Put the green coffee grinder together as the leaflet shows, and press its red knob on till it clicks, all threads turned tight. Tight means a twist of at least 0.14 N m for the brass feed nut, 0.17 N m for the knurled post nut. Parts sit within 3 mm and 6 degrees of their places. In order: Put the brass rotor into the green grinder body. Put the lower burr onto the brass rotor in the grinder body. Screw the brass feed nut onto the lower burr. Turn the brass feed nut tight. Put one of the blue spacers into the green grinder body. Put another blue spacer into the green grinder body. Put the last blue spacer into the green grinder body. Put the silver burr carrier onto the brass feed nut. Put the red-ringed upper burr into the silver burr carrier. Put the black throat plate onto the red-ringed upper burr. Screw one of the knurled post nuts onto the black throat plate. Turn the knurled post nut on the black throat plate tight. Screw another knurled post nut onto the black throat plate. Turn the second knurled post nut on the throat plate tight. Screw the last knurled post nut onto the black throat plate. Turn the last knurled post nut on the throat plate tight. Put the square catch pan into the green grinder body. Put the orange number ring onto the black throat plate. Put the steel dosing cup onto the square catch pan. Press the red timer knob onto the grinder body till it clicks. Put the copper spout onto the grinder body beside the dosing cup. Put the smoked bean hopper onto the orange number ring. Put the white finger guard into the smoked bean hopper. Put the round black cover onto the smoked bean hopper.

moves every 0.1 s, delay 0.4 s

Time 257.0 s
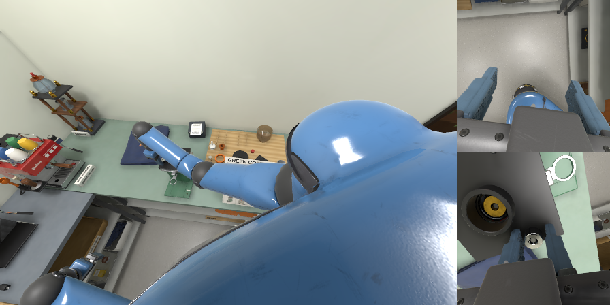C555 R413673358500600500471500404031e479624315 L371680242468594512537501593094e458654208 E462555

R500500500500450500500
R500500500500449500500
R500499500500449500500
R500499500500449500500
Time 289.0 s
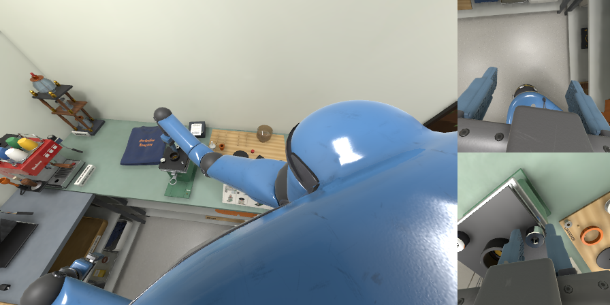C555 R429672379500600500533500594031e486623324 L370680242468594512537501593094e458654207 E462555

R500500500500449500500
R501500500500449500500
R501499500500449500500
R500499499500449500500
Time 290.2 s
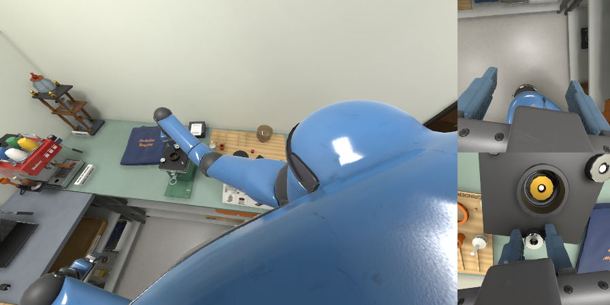C555 R429672379500600500405500470031e486623324 L371680242468594512537501593094e458654207 E462555

hold
hold
hold
hold
R500499500500504501491
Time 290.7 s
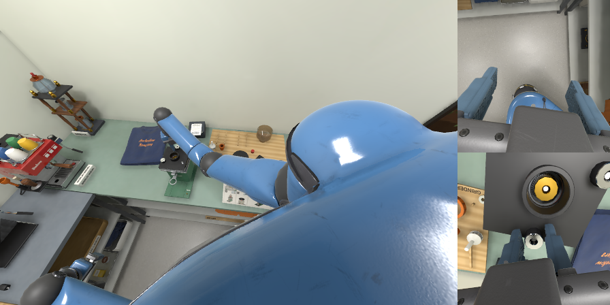C555 R429672379500600500405500468022e486623324 L370680242468594512537501593094e458654207 E462555

R500500500500522501500
R500500500500541500500
R500500500500549500500
R500500500500550501500
R500500500500551500500
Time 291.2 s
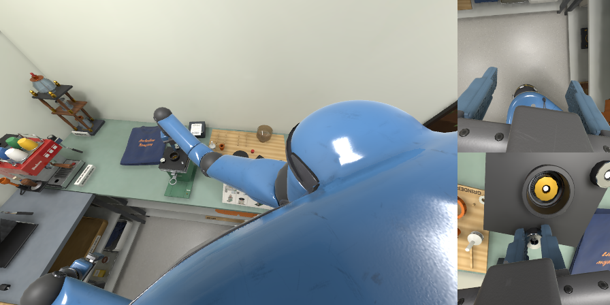C555 R429672379500600500403500475021e486624324 L371680242468594512537501593094e458654207 E462555

R500500500500551500500
R501500500500551500500
R501500499500551500500
R501500499500551500500
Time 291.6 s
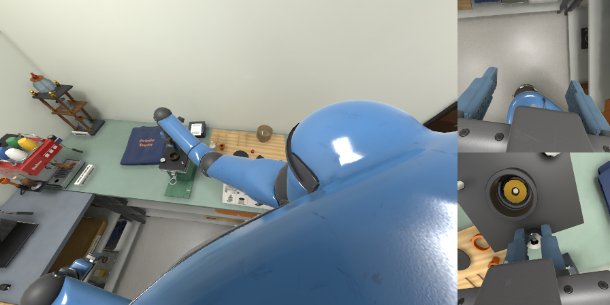C555 R429672379500600500412500547021e486623324 L371680242468594512537501593094e459654207 E462555

R501500499500551500500
R501500499500551500500
R501500499500551500500
R501500499500551500500
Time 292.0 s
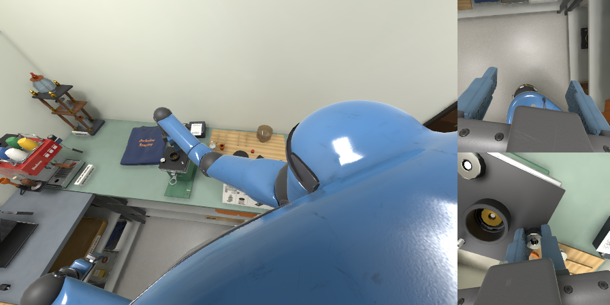C555 R429672379500600500471500596021e486623324 L371680242468594512537501593094e459654207 E462555

R501500498500551500500
R501500498500551500500
R501500498500551500500
R501500498500551500500
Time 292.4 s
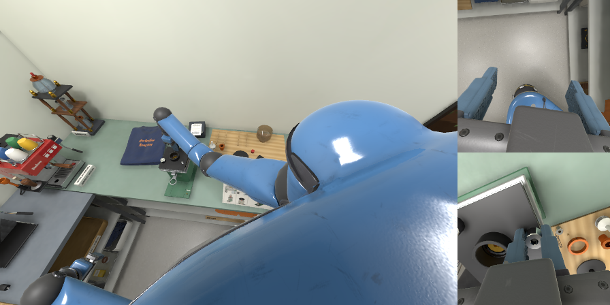C555 R429672379500600500547500588021e486623324 L371680242468594512537501593094e459654207 E462555

R501500498500551500500
R501500498500551500500
R500500497500551500500
R500500497500551500500
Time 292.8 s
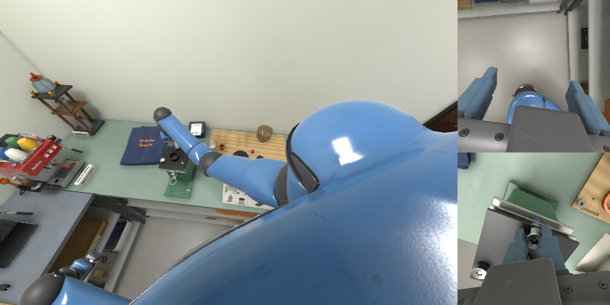C555 R429672379500600500596500529021e486623324 L371680242468594512537501593094e459654207 E462555

R500500497500551500500
R500500498500551500500
R499500498500550500500
R499500498500550500500
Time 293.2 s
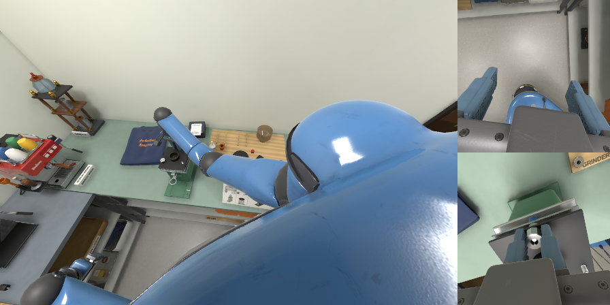C555 R429672379500600500588500452021e486623324 L370680242468594512537501593094e458654207 E462555

R499500498500551500500
R499500498500551500500
R499500499500547501500
R499500499500529501500
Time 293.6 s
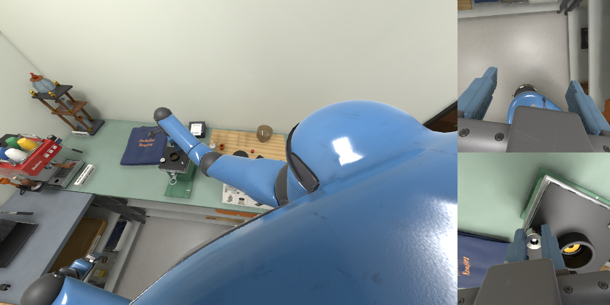C555 R429672379500600500529500404021e486623325 L370680242468594512537501593094e458654207 E462555

R499500499500510500500
hold
hold
R499500499500500500510
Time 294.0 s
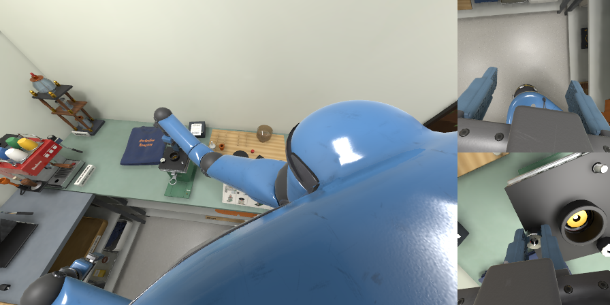C555 R429672379500600500459500409021e486624324 L370680242468594512537501593094e458654207 E462555

hold
hold
hold
R500500500500496500500
R500499500500478500500
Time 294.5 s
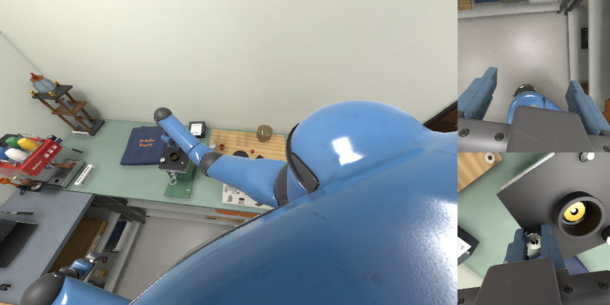C555 R429672379500600500455500411021e486623324 L370680242468594512537501593094e458654207 E462555

R500499500500459500500
R501499500500450500500
R501500500500449500500
R500500500500449500500
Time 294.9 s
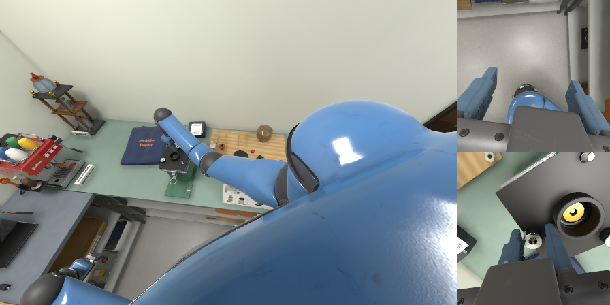C555 R429672379500600500469500405031e486623324 L371680242468594512537501593094e459654208 E462555

R500500500500449500500
R500499500500449500500
R500500500500449500500
R500500500500449500500
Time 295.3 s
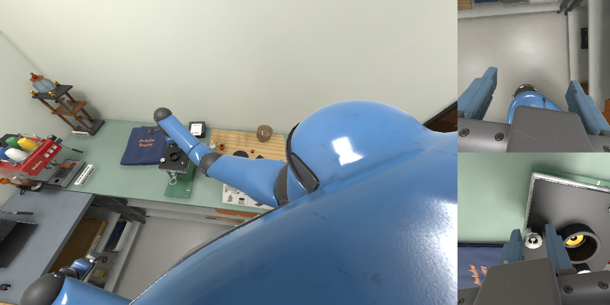C555 R429672379500600500544500410031e486623324 L370680242468594512537501593094e458654207 E462555

R500499500500449500500
R500499500500449500500
R500500500500449500500
R501500500500449500500
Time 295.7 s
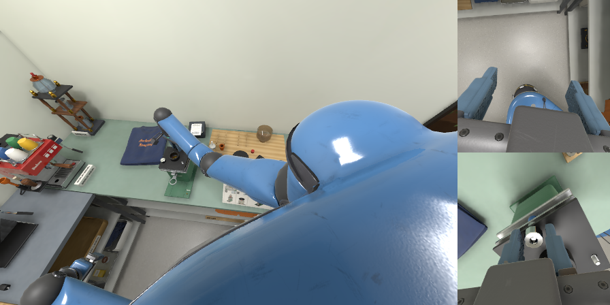C555 R429672379500600500595500468031e486623324 L370680242468594512537501593094e458654207 E462555

R501500500500449500500
R500500499500449500500
R500499499500449500500
R500499500501449500500
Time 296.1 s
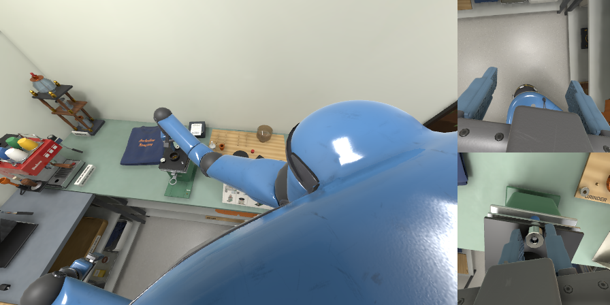C555 R429672379500600500590500544031e486624324 L371680242468594512537501593094e458654207 E462555

R500500500501449500500
R500500500500449499500
R500500500500449499500
R500499500500449500500
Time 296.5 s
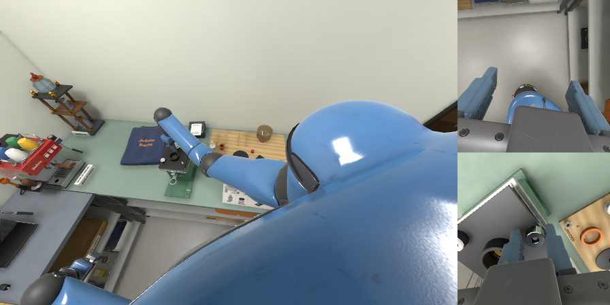C555 R429672379500600500532500595031e486624324 L370680242468594512537501593094e458654207 E462555

R500500500500449500500
R500500500500449500500
R500499500500449500500
R500499500500449500500
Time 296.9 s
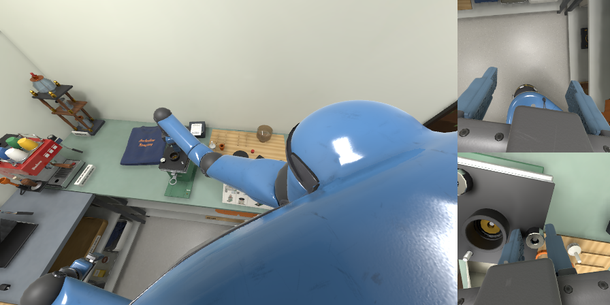C555 R429672379500600500456500590031e486624324 L371680242468594512537501593094e458654207 E462555

R500500500500449500500
R501500499500449500500
R501500499500453500500
R500500500500471500500
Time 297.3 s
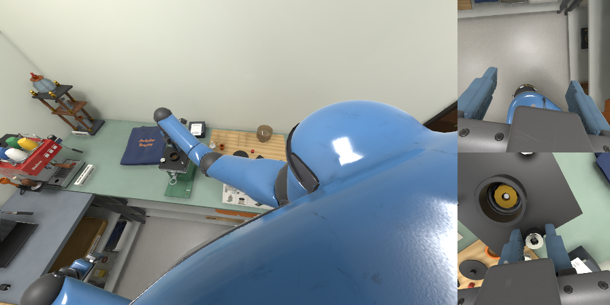C555 R429672379500600500405500532031e486623324 L370680242468594512537501593094e458654207 E462555

hold
hold
R500500500500500500483
hold
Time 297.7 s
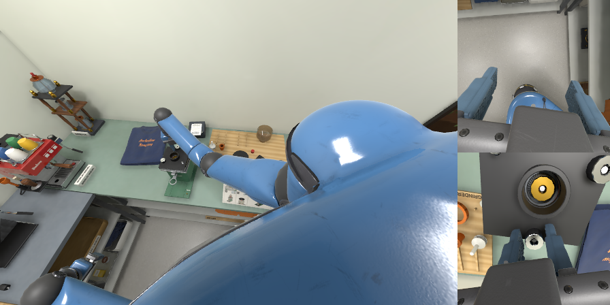C555 R429672379500600500405500469031e486623324 L370680242468594512537501593094e458654207 E462555

hold
R500499499
R500499499500504501500
R500499499500522501491
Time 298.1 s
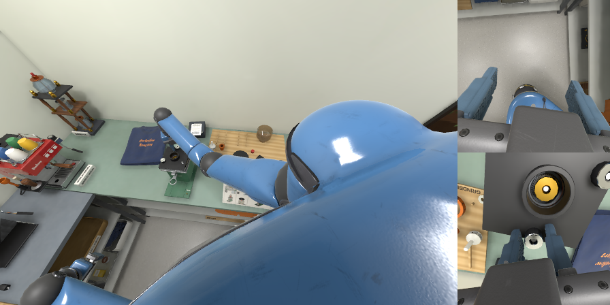C555 R429672379500600500405500468022e486623324 L370680242468594512537501593094e458654207 E462555

R500499499500541500500
R500499499500549500500
R500499499500550500500
R500499499500551500500
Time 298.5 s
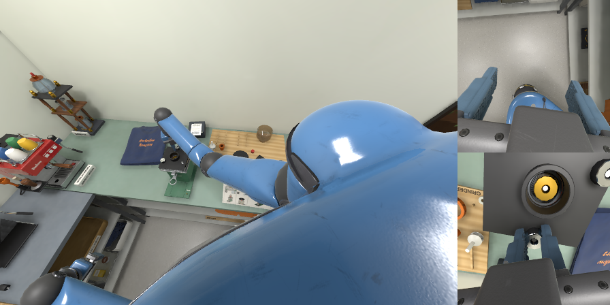C555 R429672379500600500402500482021e486624324 L371680242468594512537501593094e459654207 E462555

R500499499500551500500
R500499499500551500500
R501499499500551500500
R501499499500551500500
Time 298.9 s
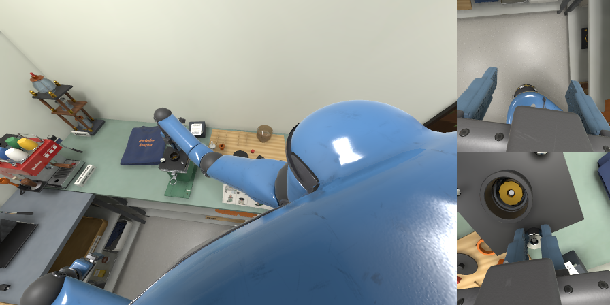C555 R429672379500600500417500555021e486624324 L371680242468594512537501593094e459654207 E462555

R501499499500551500500
R501499499500551500500
R501499499500551500500
R501499499500551500500
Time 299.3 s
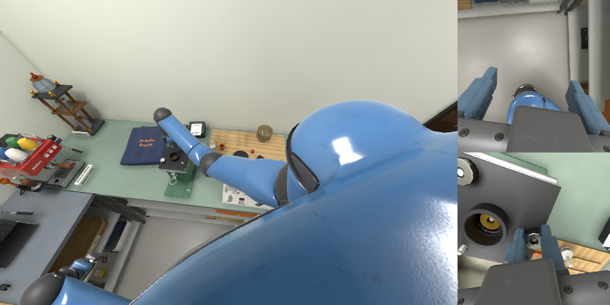C555 R429672379500600500480500598021e486623324 L371680242468594512537501593094e459654207 E462555

R501499498500552500500
R501499498500551500500
R501499498500551500500
R501499498500551500500
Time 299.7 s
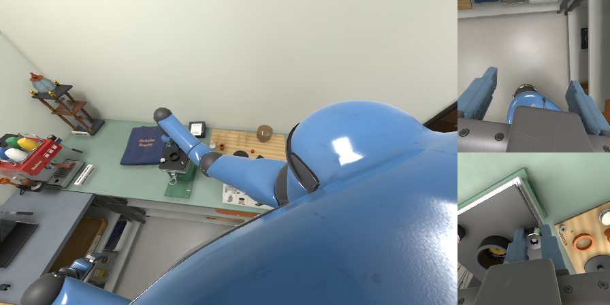C555 R429673379500600500555500583021e486623324 L371680242468594512537501593094e459654207 E462555

R501499498500551500500
R500499498500551500500
R500499498500551500500
R500499498500551500500
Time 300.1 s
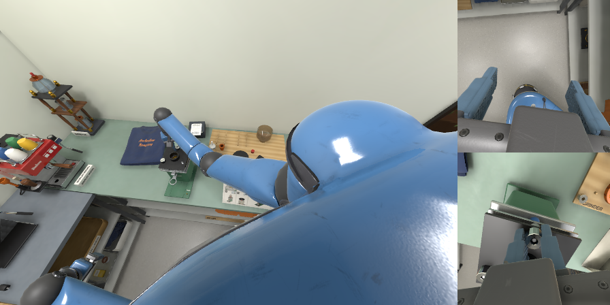C555 R429673379500600500598500519021e486623324 L371680242468594512537501593094e459654207 E462555

R500499498500551500500
R500499498500551500500
R500499498500551500500
R500499498500552500500
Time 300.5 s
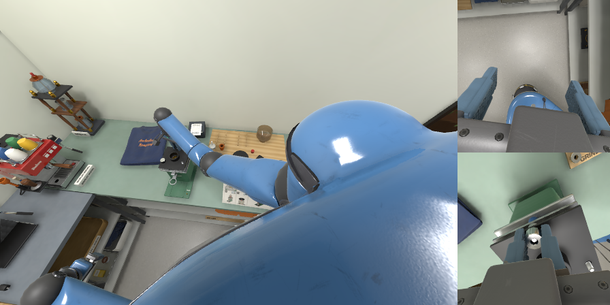C555 R429673379500600500583500444021e486623324 L370680242468594512537501593094e458654207 E462555

R500499498500551500500
R499499498500551500500
R499499499500548500500
R499499499500529500500
